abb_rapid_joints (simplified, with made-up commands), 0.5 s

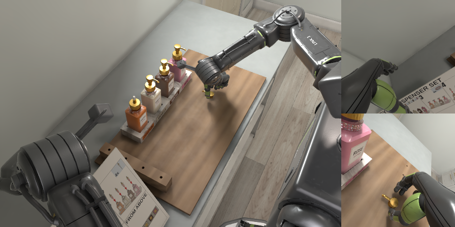R joints 90 49 -109 107 64 -104 147, 442 -319 43, -1 0 -100, 5 -100 0, 40, tips 15 20 124, 24 75 125, 6 75 125, -10 40 66, -21 40 59. L joints -13 125 36 94 112 -70 25, 467 355 411, 0 0 -100, -100 0 0, 96, tips 15 12 123, 21 -106 124, 4 -106 125, -13 -107 122, -28 -104 102. Torso joints 440. Base. Camera 158 455 920, 32 -54 -78, -86 -51 -1
T_ROB_R: MoveAbsJ [89.7,48.8,-108.5,107.3,64.3,-103.6,147.3], v10, fine, tool0;
T_ROB_R: g_MoveTo 39.8;
T_ROB_R: Set_thumb [15.0,20.3,124.3];
T_ROB_R: Set_index [23.6,74.8,125.3];
T_ROB_R: Set_middle [6.2,75.3,125.0];
T_ROB_R: Set_ring [-9.9,40.0,65.9];
T_ROB_R: Set_little [-21.2,39.5,59.3];
T_ROB_L: MoveAbsJ [-12.5,125.4,35.9,94.4,111.9,-70.4,25.2], v10, fine, tool0;
T_ROB_L: g_MoveTo 96.0;
T_ROB_L: Set_thumb [15.0,12.0,123.1];
T_ROB_L: Set_index [21.1,-105.7,124.2];
T_ROB_L: Set_middle [4.0,-106.2,125.3];
T_ROB_L: Set_ring [-12.6,-106.9,121.5];
T_ROB_L: Set_little [-28.2,-104.4,102.2];
Set_torso [439.9];
Set_base [0.0,0.0,0.0];

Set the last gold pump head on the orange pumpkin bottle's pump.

T_ROB_R: MoveAbsJ [88.6,48.7,-108.8,106.8,63.4,-102.8,147.5], v20, fine, tool0;
T_ROB_R: g_MoveTo 23.8;
T_ROB_R: Set_thumb [15.2,27.8,124.5];
T_ROB_R: Set_index [23.5,65.1,125.3];
T_ROB_R: Set_middle [6.1,66.4,125.0];
T_ROB_R: Set_ring [-9.9,40.2,66.8];
T_ROB_R: Set_little [-21.2,39.4,60.2];
T_ROB_L: Set_thumb [15.0,11.9,123.1];
Set_base [0.0,0.1,0.0];
